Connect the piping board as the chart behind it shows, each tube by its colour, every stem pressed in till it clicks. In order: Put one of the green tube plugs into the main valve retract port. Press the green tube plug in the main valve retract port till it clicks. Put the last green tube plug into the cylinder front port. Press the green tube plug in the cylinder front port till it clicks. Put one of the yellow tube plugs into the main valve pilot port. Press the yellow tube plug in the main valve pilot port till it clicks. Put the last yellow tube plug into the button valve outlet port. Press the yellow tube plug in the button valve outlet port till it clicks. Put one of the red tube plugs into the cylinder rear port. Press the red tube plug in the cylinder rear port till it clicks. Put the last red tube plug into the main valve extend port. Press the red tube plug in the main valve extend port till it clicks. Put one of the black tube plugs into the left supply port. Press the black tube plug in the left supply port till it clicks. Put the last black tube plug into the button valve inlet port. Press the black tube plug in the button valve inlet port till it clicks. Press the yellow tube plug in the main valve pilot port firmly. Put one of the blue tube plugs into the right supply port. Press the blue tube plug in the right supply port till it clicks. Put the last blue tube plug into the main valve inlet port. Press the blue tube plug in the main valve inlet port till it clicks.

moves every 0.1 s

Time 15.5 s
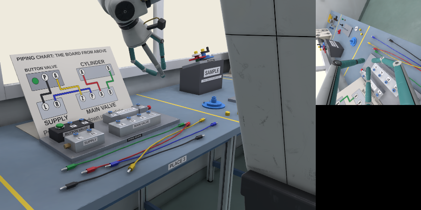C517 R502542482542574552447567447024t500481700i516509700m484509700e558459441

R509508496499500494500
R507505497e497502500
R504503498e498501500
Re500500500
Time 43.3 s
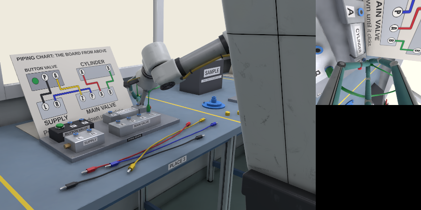C517 R481576525476564573500425566000t500499695i509502698m492504698e578497441

R500505498t500512495m528485486
R500506498
hold
hold
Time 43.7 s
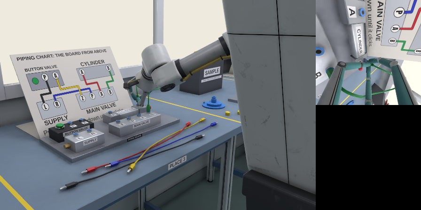C517 R481577525476564573500425566000t500501694i510502698m493505698e578498441

hold
hold
hold
hold
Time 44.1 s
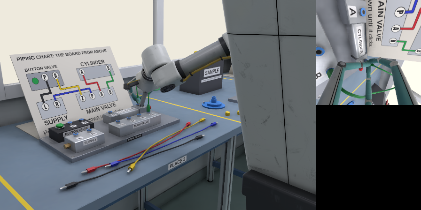C517 R481577525476564573500425566000t500501694i510502698m492505698e578498441

hold
R500500498t500509497i473488487m526485487
R500499499499500499500t500501500i483494493m516490493
R500496501494500497500t500490504i496502499m502499499
R499493503489499493500t500484505i503506501m495503501
R498490504484499491500i504507501m494504501
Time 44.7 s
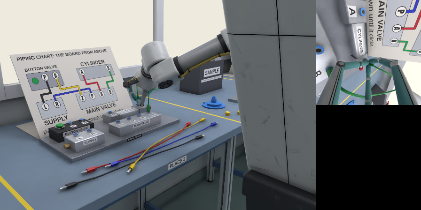C517 R481577525477567570499427569004t500495697i510502699m492505698e576496442

R497489504482498490500i505506501m494504501
R497489504482498490500i503505501
R498489504482498489500i500501500m499500500e464479502
R497489504482499489500i499499500m501499500e458482499
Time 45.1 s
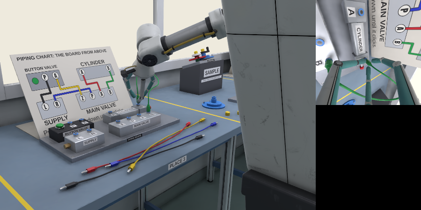C517 R481576526485583553489445583020t500485699i515510700m485509699e568488443

R497489503482499490500e454487497
R497492500487499493500
hold
hold
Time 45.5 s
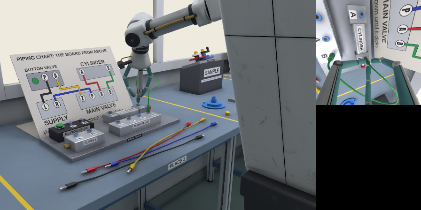C517 R480574527492592539483460590018t500485699i514508700m486508699e557485442

hold
hold
Rt500502500i498498500m502499500
Rt500504500i496497500m504498500
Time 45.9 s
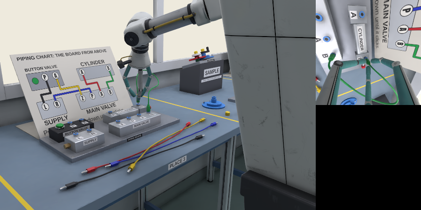C517 R480574527493592538483461590016t500486699i512507700m488507699e556484442

Ri496497500m504498500
Rt500504500i495498500m504498500
Rt500504500i495498500m504498500
Rt500504501i495497500m504497500
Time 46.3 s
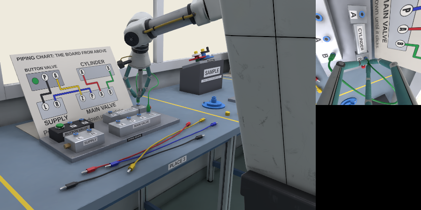C517 R480574527493592538483461590006t500491699i508505700m491505700e556485442

Rt500504501i500500499m500500499
R500500498t500502499i495497498m505497498
R500503498t500508496i487493494m513493495
R500505499t500513493i479488490m520489491
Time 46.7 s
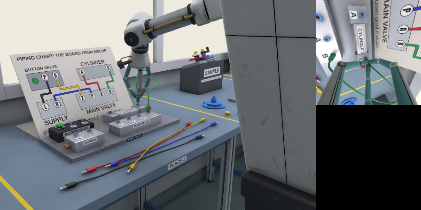C517 R480574527493592539483461590002t500495698i507504699m492504699e556485442

R500508498t500515494i477487490m522488490
R500510499i478488490
R501512499t500511496
R501513499
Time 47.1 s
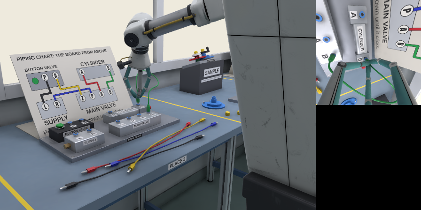C517 R480574526492592539483460590000t500498697i507503699m492504699e555485442

R501513499
R501513499
R501514499
hold
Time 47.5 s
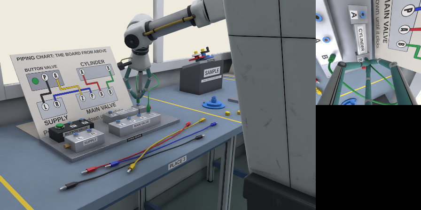C517 R480575526492592539483460590000t500498697i507503699m492504699e555486442

R501513499
R501511499
R502512498499500500500
R502513498
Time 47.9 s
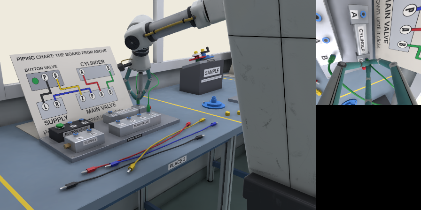C517 R480576526492592539484460590000t500498697i507503699m492504699e555487442

hold
R502514498
hold
R501515498
R502515498
R502515498500499499500
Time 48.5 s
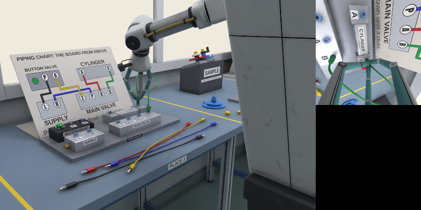C517 R480576526492591540484459590000t500498696i507504699m492505699e556487442

hold
R502515497
hold
hold
R502515498
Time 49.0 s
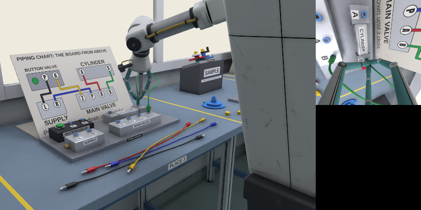C517 R480576526491591541483458589000t500499696i507504699m492505699e557487442

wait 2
R501497499499500500500t500507497i481489491m519488492
R502494498t500497500i492495496m508494496
R502491498t500486503i504502500m496502500
R503486495t500483503i509506501m491506501
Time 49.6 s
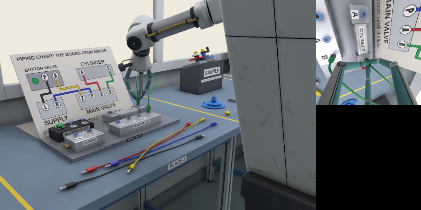C517 R481576526491591540483459590003t500494697i509503699m492504698e559486442

R504476489t500486503i509508501m490507502
R505467483500500499500t500495501m494503501
R512459474499498498500i501501500e526477503
R518456468498494496500
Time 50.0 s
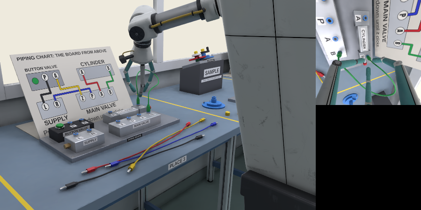C517 R482566522492591540482459590027t500480700i517511700m483510700e565481443

R521462469497486491500
R519474474495478485500
R515485481494473481500
R513490484493471480500
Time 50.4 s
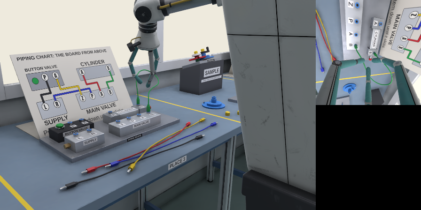C517 R489556513497594535459467585026t500481700i516510700m483510700e572474443

R513493485493470480500
R514494486493470480500e488491500
R514497486493470480500e487493500
R514499486493470479500e487493499
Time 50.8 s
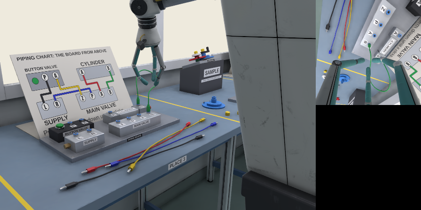C517 R495555508508596528426486566026t500481700i516510700m483510700e569471443

R514501486493470480500
R514503487493470480500
R514504487493470480500
R514505488494470480500
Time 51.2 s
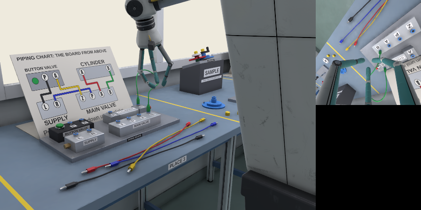C517 R500556504520595526407510536026t500481700i516510700m483510700e566470443

R514506488494470480500
R514508488494470480500e491500500
R514509488494470480500e492500500
R514510489494470480500e493501500
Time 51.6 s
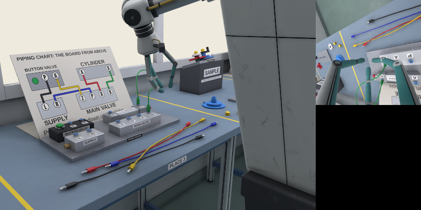C517 R505559501531591528405531505026t500481700i516510700m483510700e564469443

R513511489494470480500e493502500
R513512489493470480500
R513513490493470480500
R513514490494470480500
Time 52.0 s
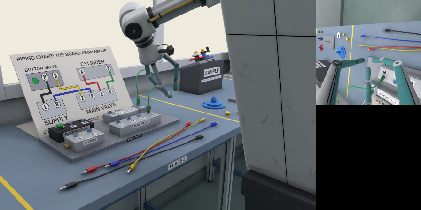C517 R511563498541584535422553466026t500481700i516510700m483510700e563470443

R512515491494470480500
R512516492494470480500e503515501
R511517492494470480500e503515501
R513520493494471480500e508520501
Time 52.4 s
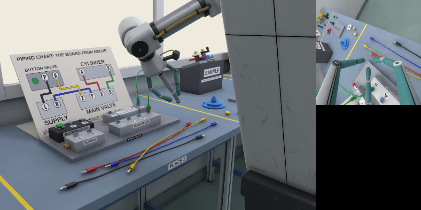C517 R515568496546577545453564439026t500481700i516510700m483510700e563473443

R513524494494473482500e508523501
R513528495495477485500e507525501
R511528498497484490500e509524500
R508524500e506525500
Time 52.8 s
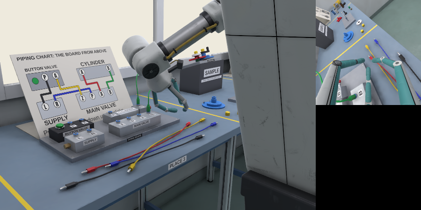C517 R520577495546571553484566426026t500481700i516510700m483510700e565480443

R505516500e506519499
R502507499500499499500e504512499
Re500505500
hold
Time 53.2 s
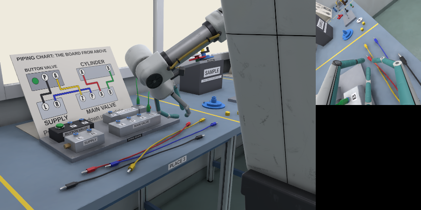C517 R521581496546570554487566426026t500481700i516510700m483510700e567485443

hold
hold
R503505503
R507511508501500500500
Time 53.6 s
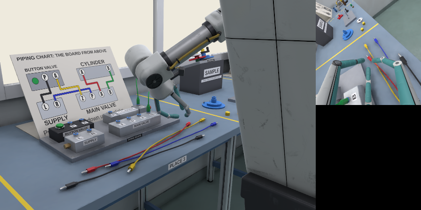C517 R521581496546570554487566426026t500481700i516510700m483510700e567485443

R510518512
R511519513
R511518512501500500500
R510514510
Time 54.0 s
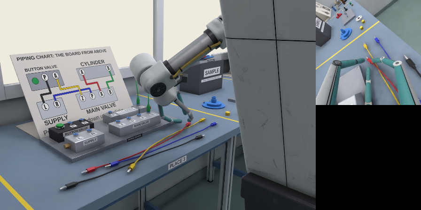C517 R524588500546570555487566426026t500481700i516510700m483510700e567488443

R508511509501500500500
R507509506t500504500i497498500m503498500
R504506503t500505498i495497498m505497498e500509499
R502503501t500511496i487492495m513493495e500508499
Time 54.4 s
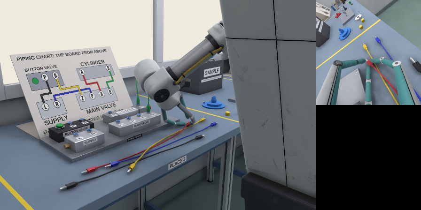C517 R527592503547569555487567427019t500484699i514508699m486508699e567491443

R500502499t500503500i498498500m503499500
Rt500503500i496497499m505498499
R500500499t500509497i486493495m514493495
R500500499t500516493i478489490m521489490
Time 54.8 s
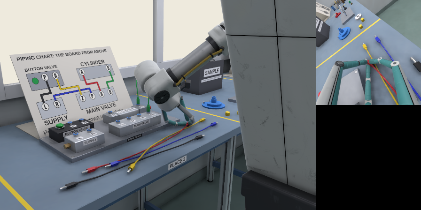C517 R527592503546569555487567427005t500492697i509503697m491503697e568492442

Rt500510496i482492492m518492492
Rt500510496i477491489m523490489
hold
Rt500509496
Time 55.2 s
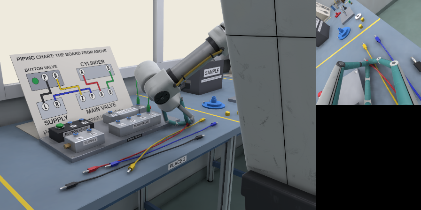C517 R527593503546569555487567427001t500497695i509500697m491502697e568492442

hold
hold
hold
hold
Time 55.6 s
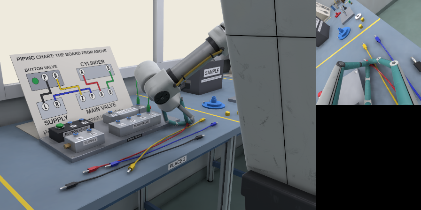C517 R527593503546569555487567427000t500498694i509499696m492502697e568492442

R501491498
R502484497500502500500
R505477495500507500500
R509477492500513500500
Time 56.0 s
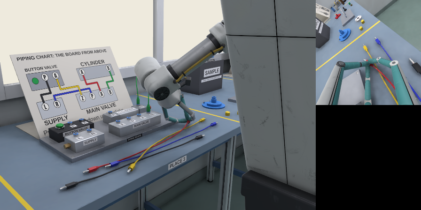C517 R528589503548570554485567427000t500498694i509499696m492502697e569490443

R514485490500518499500
R516496489500520499500m523489489
R514507490500518499500
R511514492500514500500
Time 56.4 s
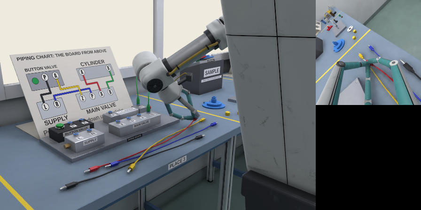C517 R533587499558569543471567431000t500498694i509499696m492503697e567491443

R506516494500509500500
R503514496
R502509497
R501504498
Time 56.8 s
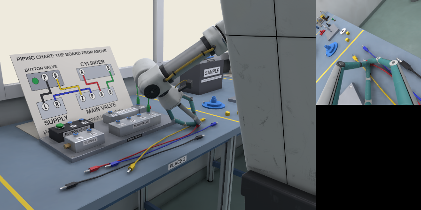C517 R535592498561569538466567434000t500498694i509498696m493503697e565494442

hold
hold
hold
R500497499i478493490m521489489
R500495498t500502499i485497494m515493493
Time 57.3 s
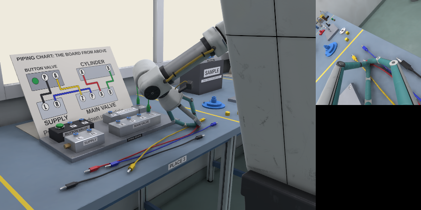C517 R535593498561569538466567434000t500498694i509498696m493503697e565494442

R497491497t500491503i498505500m501500499
R494486494t500484505i507510503m492505502
R489478490t500485505i508510503m490507503e498489501
R484471484i507508503e495486502
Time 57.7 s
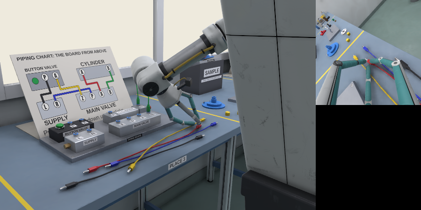C517 R534590497561569538466567434014t500486698i512505698m489506698e565493442

R476467473501502500500i503503501m497502501e490486501
R469467464501506499500e481489499
R468472463502516499500e466495497
R470479468502526499500e452494494
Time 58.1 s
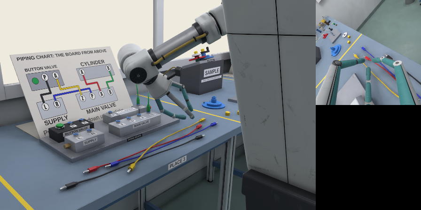C517 R525579487563569535461567437025t500481700i517509700m483510700e559488442

R476487475503533498500e447494490
R480490479503536498500e445496488
R482492481504536498500e449497485
R483492482504536499500e452502485
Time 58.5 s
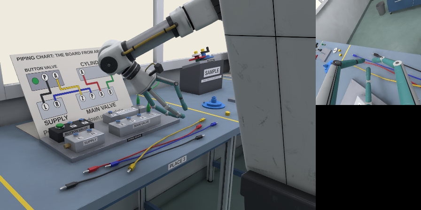C517 R518575477574567510442570459025t500481700i517509700m483510700e542486439

R484493483504536499500e459507483
R485494483504536499500
R486495482504536499500
R487495482504536499500e467517481
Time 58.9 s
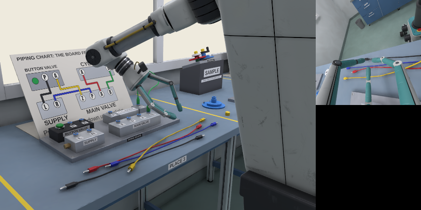C517 R513573470573566481432572490025t500481700i517509700m483510700e529489434

R488496481504536499500e464512479
R489496481504536499500e457512474
R488495482504533499500e464512474
R488494484505529500500e480507486
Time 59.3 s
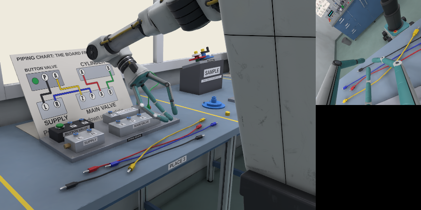C517 R508573463561566455436574521025t500481700i517509700m483510700e518492427

R489495483504527500500e496503496
R492497482503530500500e515493510
R493498480503533499500e535483523
R493498478503536499500e554476533
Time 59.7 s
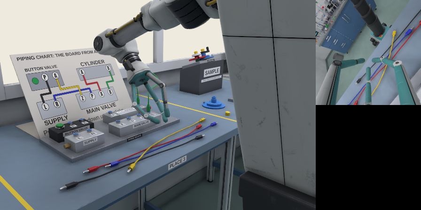C517 R503573457543568441448573545025t500481700i517509700m483510700e521489429

R492497477503536499500e566478533
R491498476504537499500e571483530
R489498477504537500500e572485524
R489499476504537500500e572489519
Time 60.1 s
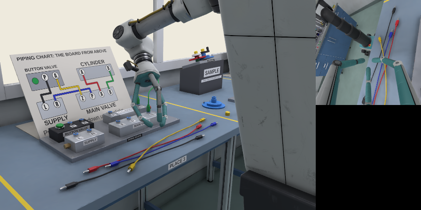C517 R498573450517570431472571565025t500481700i517509700m483510700e544481440

R489500475504537500500e574495514
R489502474504537499500e574497508
R488503472504536499500e567497504
R485507469503531500500e550496501
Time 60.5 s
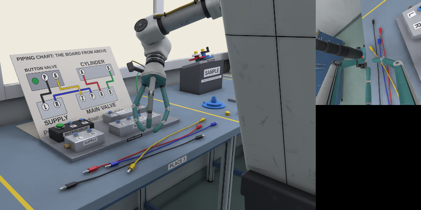C517 R493574442489574433503567574025t500481700i517509700m483510700e568478443

R484511468502524500500e534496499
R486515473501515500500
R490514481
R495510489
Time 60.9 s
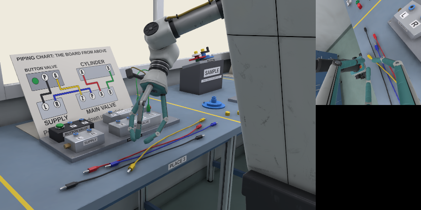C517 R487579433476575438519566573025t500481700i517509700m483510700e576477443

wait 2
R500499498
hold
R500499498
R498504495499500499500
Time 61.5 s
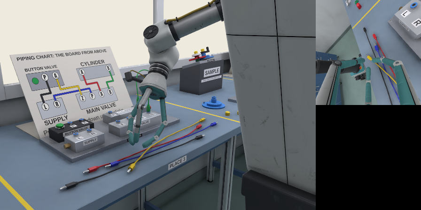C517 R486580432475575439519566573025t500481700i517509700m483510700e576478443

R496511490498501498500
R493518486496501497500
R492521483496501497500
R492520483496500498500
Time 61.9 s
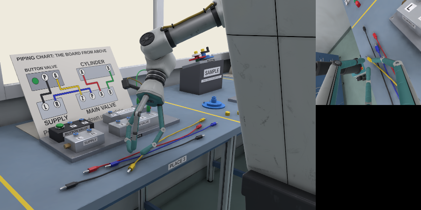C517 R485585428477573436522568570025t500481700i517509700m483510700e572482443

R494518484498500498500
R495514486499500499500e490507499
R496510489t500501500i499500500m502499500
R498507492t500503499i497498499m504498499
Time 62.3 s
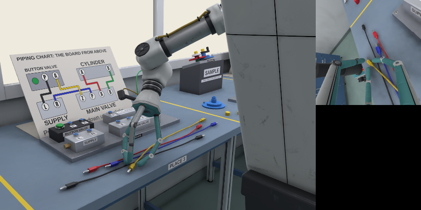C517 R483591424478572434523569568025t500481700i517509700m484509700e568485443

R499505495t500509497i489494496m511494496
R500503497t500503500i497499500m503498500
R500502498i499500500m501499500
Rt500506498i491495497m510495496
